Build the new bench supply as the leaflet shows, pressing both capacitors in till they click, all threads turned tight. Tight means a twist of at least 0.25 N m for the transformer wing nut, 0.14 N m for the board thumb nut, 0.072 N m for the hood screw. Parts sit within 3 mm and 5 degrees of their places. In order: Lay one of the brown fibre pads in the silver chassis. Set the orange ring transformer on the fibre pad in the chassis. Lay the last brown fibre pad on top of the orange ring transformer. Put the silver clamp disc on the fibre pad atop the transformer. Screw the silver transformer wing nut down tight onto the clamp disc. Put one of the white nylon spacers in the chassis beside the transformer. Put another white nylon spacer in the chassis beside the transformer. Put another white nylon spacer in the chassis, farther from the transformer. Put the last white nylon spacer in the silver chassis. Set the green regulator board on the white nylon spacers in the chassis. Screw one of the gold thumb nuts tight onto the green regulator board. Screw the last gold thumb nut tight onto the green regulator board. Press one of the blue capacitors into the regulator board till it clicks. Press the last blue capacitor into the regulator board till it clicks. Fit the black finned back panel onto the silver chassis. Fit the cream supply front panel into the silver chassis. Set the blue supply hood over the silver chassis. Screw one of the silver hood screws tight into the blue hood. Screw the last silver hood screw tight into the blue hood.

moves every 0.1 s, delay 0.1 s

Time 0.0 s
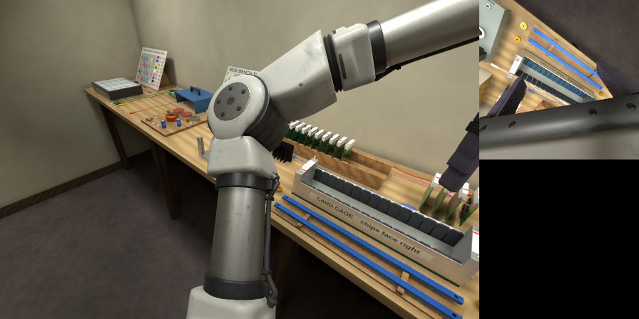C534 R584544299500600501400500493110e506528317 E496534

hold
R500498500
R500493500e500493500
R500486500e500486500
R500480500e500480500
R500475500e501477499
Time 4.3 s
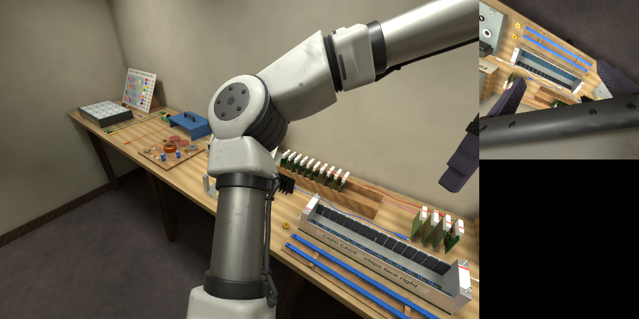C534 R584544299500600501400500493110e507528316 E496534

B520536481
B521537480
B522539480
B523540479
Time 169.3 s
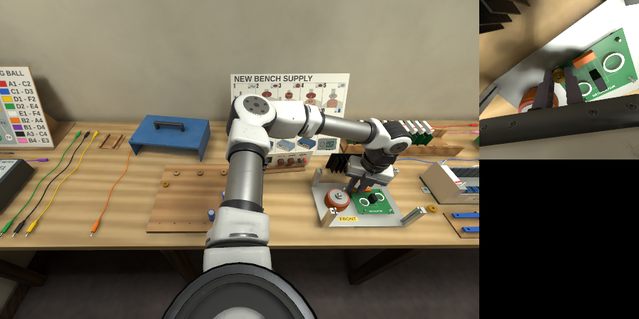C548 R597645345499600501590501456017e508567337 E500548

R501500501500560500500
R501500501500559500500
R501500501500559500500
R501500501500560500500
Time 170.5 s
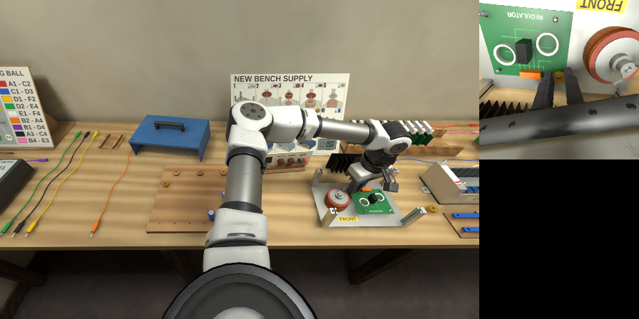C548 R597645345500600501401500490017e508571337 E500548

R500500500500556500500
R500500500500537500500
hold
hold
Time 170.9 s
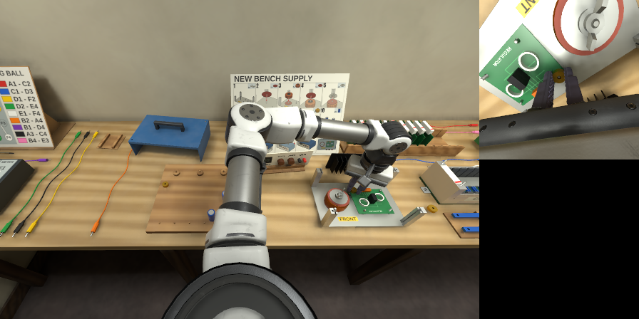C548 R597645345500600501412499548018e507572337 E500548

hold
R500500500500501500510
R500500500500501500508
hold
hold
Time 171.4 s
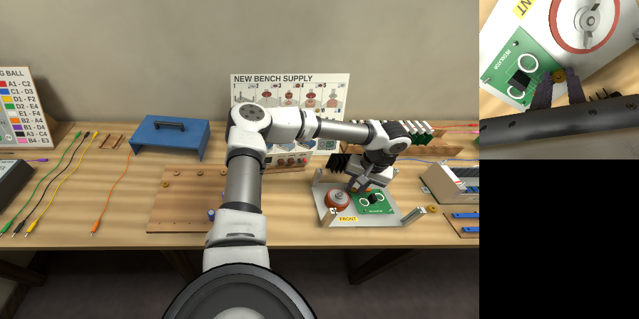C548 R597645345500600501414499550027e507572337 E500548

hold
hold
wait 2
R500492500
R499482500500499500500
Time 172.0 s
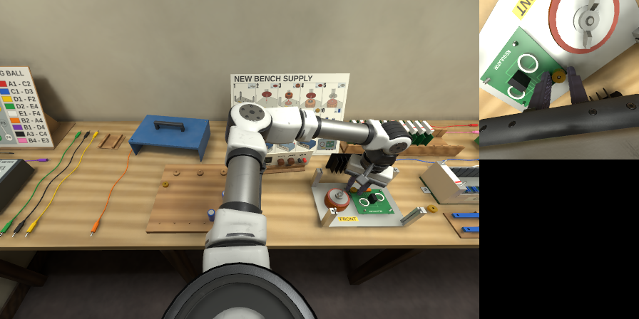C548 R597645345500600501414499551026e507572337 E500548

R495470500500492500500
R489464501500484500500
R476463502500480500500
R464466502499479500503
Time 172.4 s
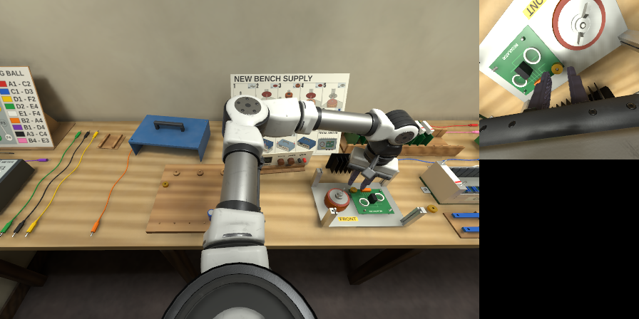C548 R595635345500600501409499541026e505566337 E500548

R454473502499479500500
R450481502500479500500
R448488502500480501500
R447492503500480501500
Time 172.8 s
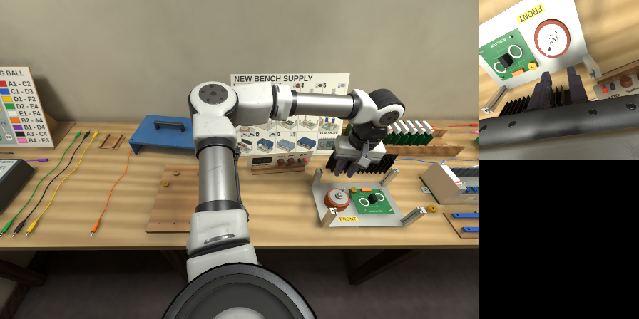C548 R576623346500600501400500510029e483558333 E500548

R447495503499479500500
R446498502499479500500
R446500502499479500500
R446501502500480501500
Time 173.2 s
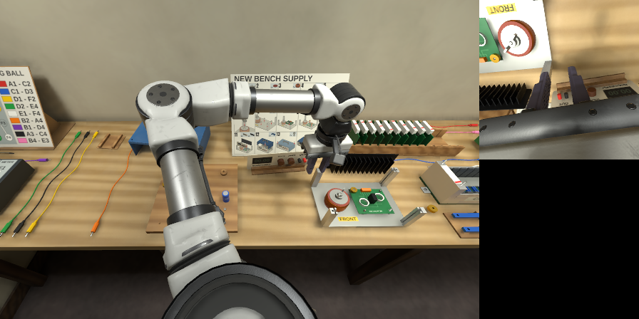C548 R557621347500600500401500484029e468556328 E500548

R447502503500480501500
R447503503500480500500
R447505503500479500500
R446506502500479500500
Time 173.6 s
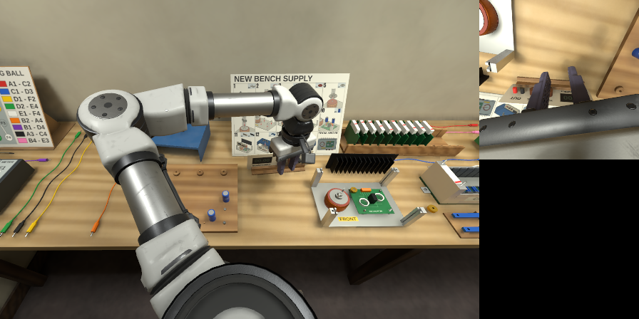C548 R535622348500600501410500457029e450554317 E500548

R446506502500479501500
R446507502500480500500
R447507503500480500500
R447508503499479500500
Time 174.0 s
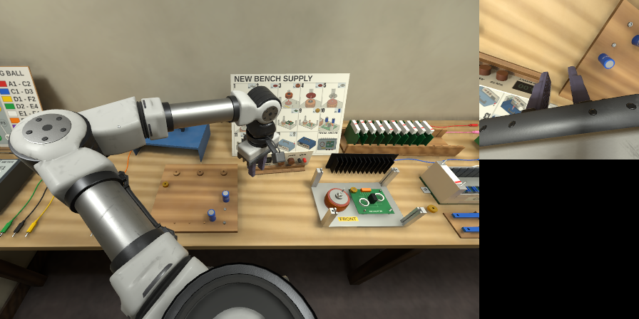C548 R511625349500600501428500430029e432555300 E500548

R447508503499479501500
R447509502500479501500
R447509502500480500500
R447509502500480500500
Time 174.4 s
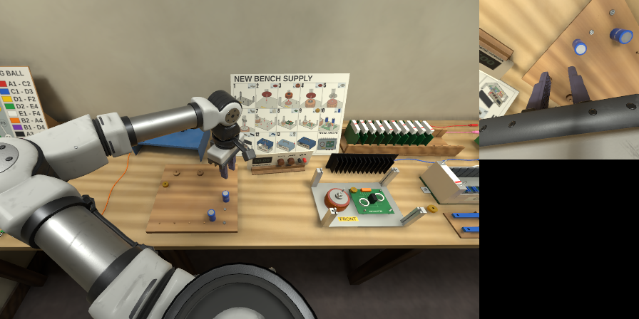C548 R492627350499600500449500414029e426556289 E500548

R447509503500479500500
R447510503500479501500
R447510502500479501500
R447510502500480500500
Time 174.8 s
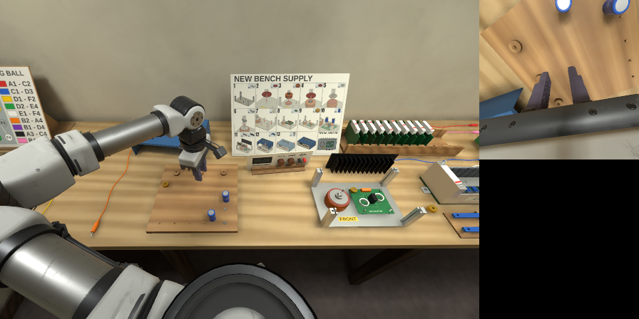C548 R470631351500600500475500403029e420557277 E500548

R447510502500480500500
R450511503500479500500
R457510502500479501500
R467510502500481501500
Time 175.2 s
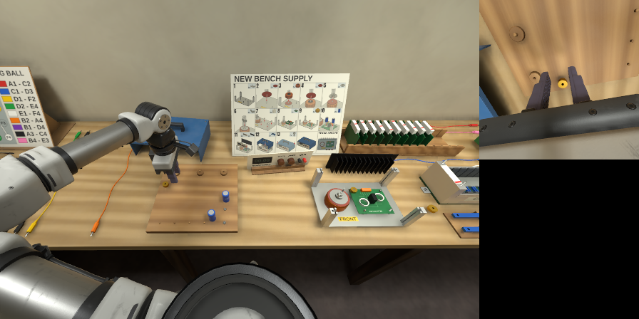C548 R449635352500600500504500400029e417560269 E500548

R482508501500488501500
R493507500500495500500
R499504500
hold
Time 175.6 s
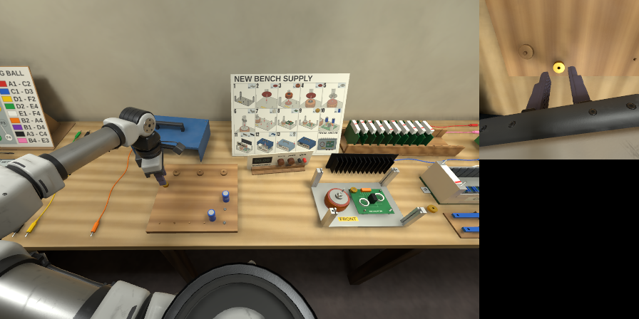C548 R440639353499600499522500403029e416561267 E500548

hold
R500506500
R500512500
R500516500
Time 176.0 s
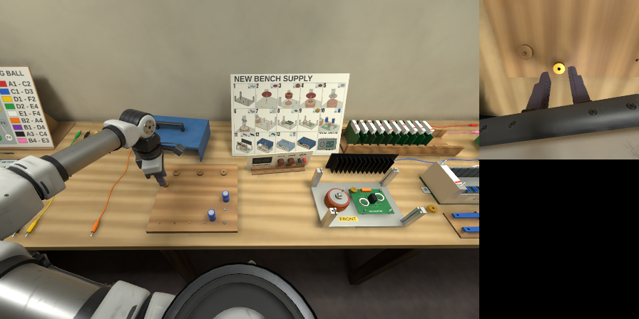C548 R440641353499600499522500403029e416562268 E500548

R500515500
R500512500
R500508500
R500505500
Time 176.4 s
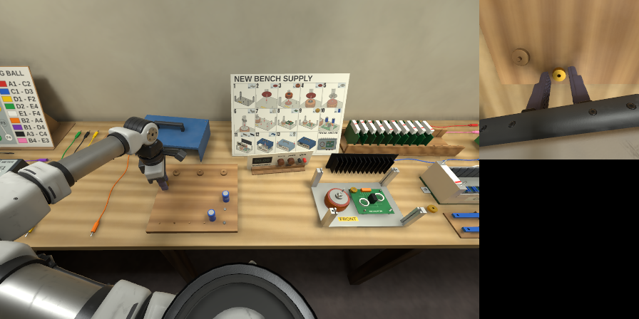C548 R440646353499600499522500402029e416565268 E500548

hold
hold
R500499500501500500471
hold
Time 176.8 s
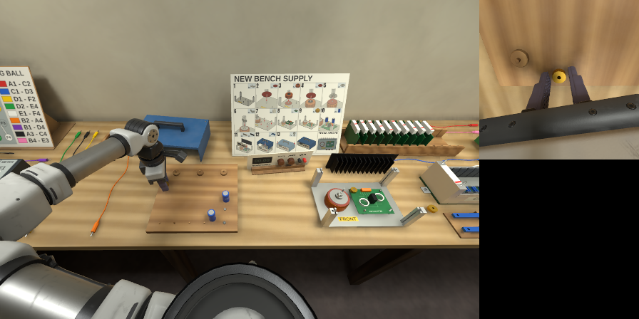C548 R440647353499600500522500402029e416566268 E500548

R500500500
hold
hold
hold
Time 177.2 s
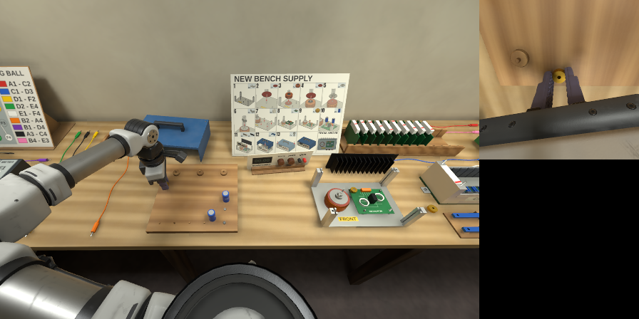C548 R440647353499600500522500402019e415565268 E500548

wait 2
R500495500
R502490499500499500500e500497498
R514483498500493500500e501493500
R528479496500486500500
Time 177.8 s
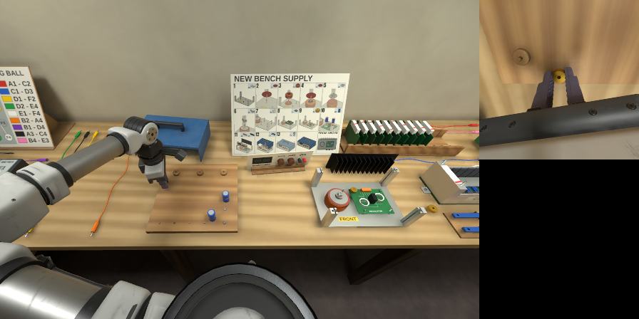C548 R441644353499600500523500403019e416565268 E500548

R544479495500482500500
R553483493499482500500
R559487492499482500500
R559489492500482500500
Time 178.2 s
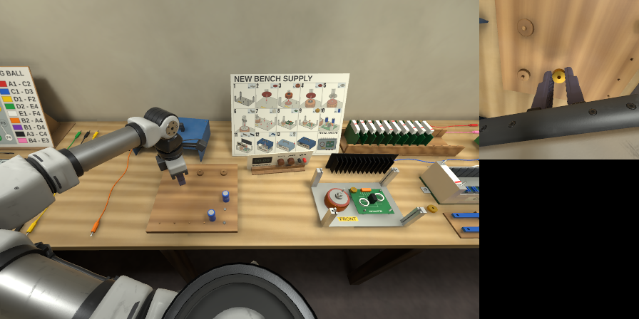C548 R459637350499600500546501411019e417559271 E500548

R559490492500482499500
R559491492500482499500
R560492492500481499500
R560493492500481500500
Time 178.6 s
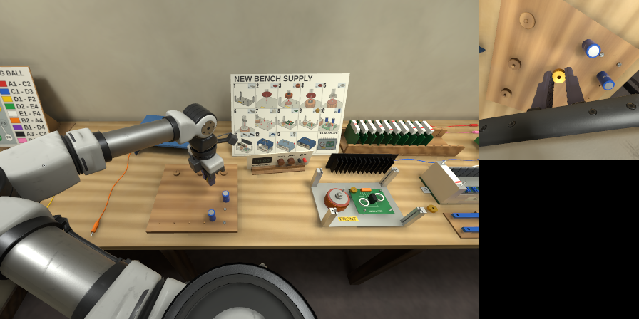C548 R486633346499600500569501428019e423553284 E500548

R559493492500481500500
R559493492500482500500
R559494492500482499500
R560495492500482499500
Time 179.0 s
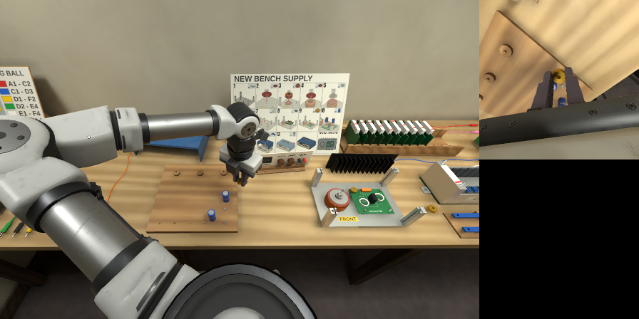C548 R510630343499600500585501447019e434549299 E500548

R560495492500481499500e535498539
R560494492500481500500e535512541
R559495492500481500500e537514539
R559496492500482500500
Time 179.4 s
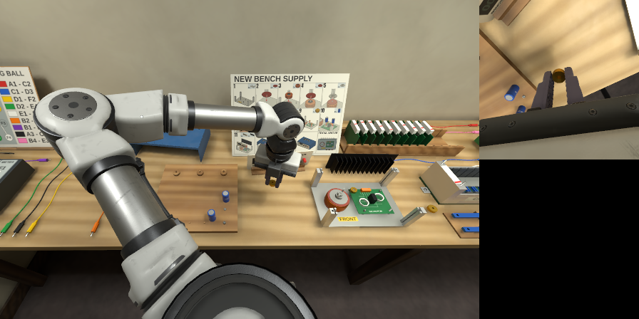C548 R531628340499600500595501468019e445549311 E500548

R559497492500482500500
R560497492500482499500
R560498492500481499500
R560499492500481500500
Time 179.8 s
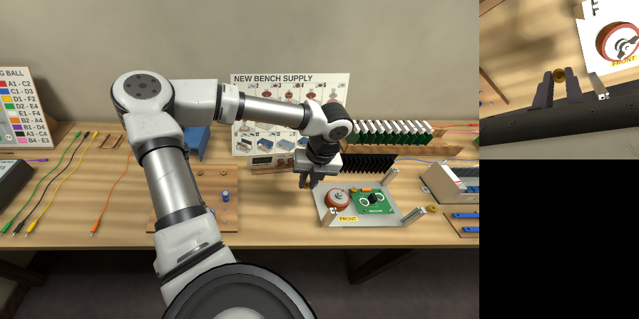C548 R555627337499600500600501493019e464549324 E500548

R560499492500482500500
R559500492501482500500
R559501492501482499500
R559502492500482499500
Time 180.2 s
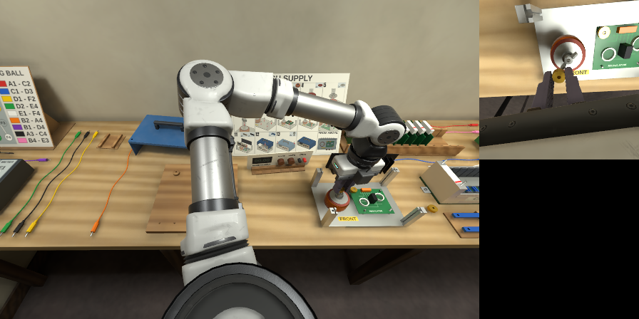C548 R579627333499600501598501519019e488548332 E500548

R560504492500482499500
R559506492500482500500e558511501
R558510492501482500500
R555515493500481500500
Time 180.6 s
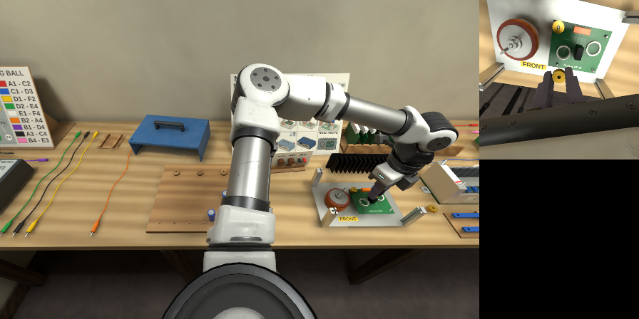C548 R603628330499600500590501543019e512551333 E500548

R544521494501482499500
R530524496500483499500
R515520499501489499500
R505513500
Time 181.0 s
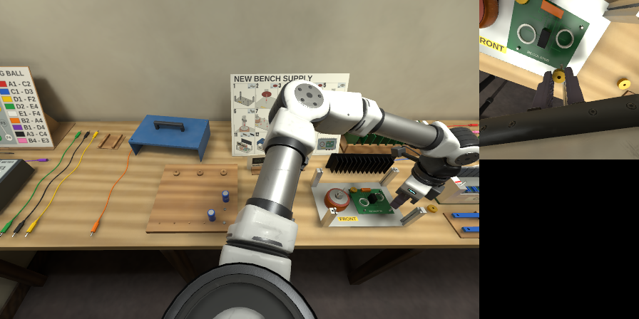C548 R619637327499600500577500563019e530557331 E500548

hold
hold
R500500500
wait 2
R500502500
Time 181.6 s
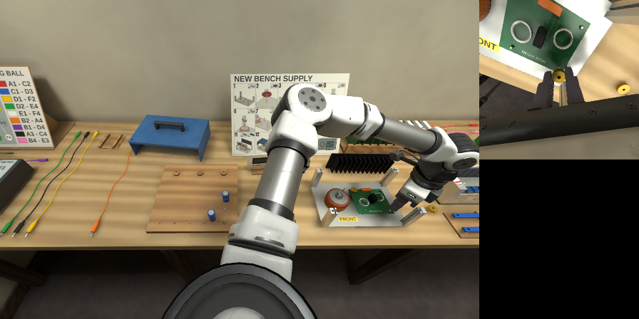C548 R620639327500600501576499564019e531559331 E500548

R500505500
R500508499
R500509499
R500510500
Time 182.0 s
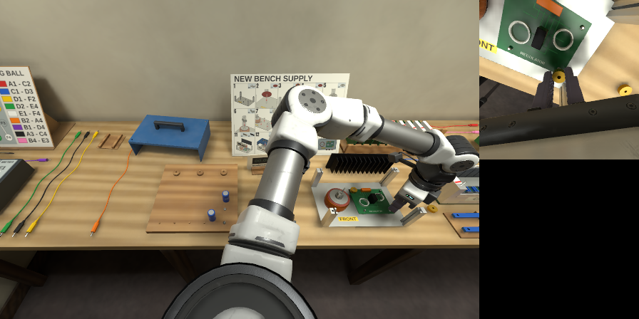C548 R620641327500600501576499564019e532559331 E500548

R500509500
R500506500
hold
hold
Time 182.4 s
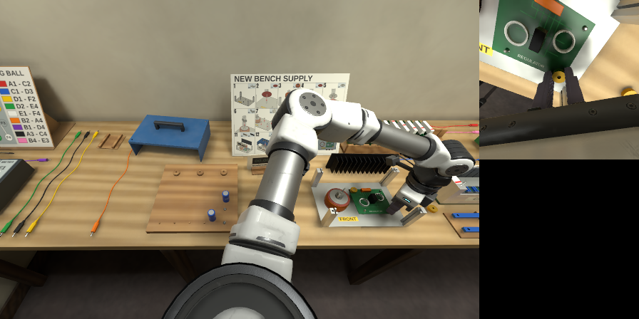C548 R620644327500600501576500564019e532561331 E500548

R500501500500522500500
R500501500500545500500
R500500500500558500500
R500500500500559500500
